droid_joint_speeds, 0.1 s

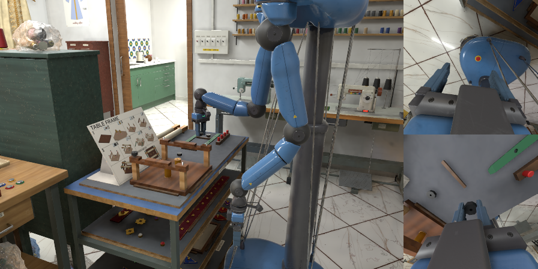R joints 16 -1 106 0 -105 27, 416 -314 902, 0 0 -100, -69 -73 0, 28. L joints 1 -23 69 0 -46 -1, 176 216 623, 0 0 -100, 0 -100 0, 94. Torso joints 777. Base. Camera 154 1357 1436, 14 -94 -30, -99 -15 0

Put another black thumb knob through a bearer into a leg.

[-0.64, 0.30, -0.06, -0.02, -0.22, -0.14, 0.99, 0.00, -0.01, 0.01, 0.00, 0.00, 0.00, 0.00, 0.000, 0.000, 0.000, 0.00]
